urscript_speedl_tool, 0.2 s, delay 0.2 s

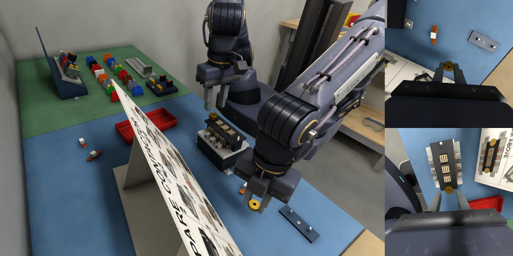R 80 332 544, 0 100 0, -88 0 -48, 38. L 157 418 283, 0 100 0, 78 0 -62, 23. Camera 479, 3 61 79, 100 -5 0

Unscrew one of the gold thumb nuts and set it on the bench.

speedl(in_tool([0.003, 0.000, 0.046, 0.00, 0.00, 0.00]), a=5) # right
rq_move(167) # right
speedl(in_tool([-0.002, 0.001, 0.068, 0.00, 0.00, 0.00]), a=5) # left
rq_move(209) # left
